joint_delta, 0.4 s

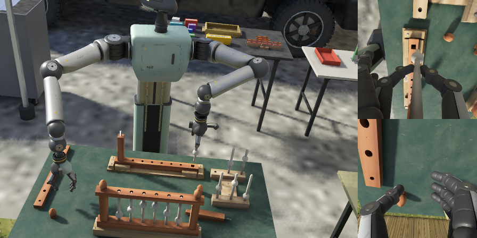R joints 84 60 -119 77 -45 4 13, 556 -476 865, 17 5 -98, -13 99 3, 49, tips 0 -34 145, 23 33 147, 0 33 147, -23 33 147. L joints 101 40 -116 125 -69 -4 -19, 413 177 996, 0 0 -100, 98 -19 0, 7, tips 0 13 145, 23 -83 143, 0 -12 147, -23 -83 143. Torso joints 852. Base. Camera 1878 -232 2199, -80 16 -57, 14 99 9

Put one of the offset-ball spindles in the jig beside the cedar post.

R505490494490495497484501t500500500i500500500m500500500r500500500 L475331550481490509656493t500487494i500504502m500524488r500504502 T498 B500500500
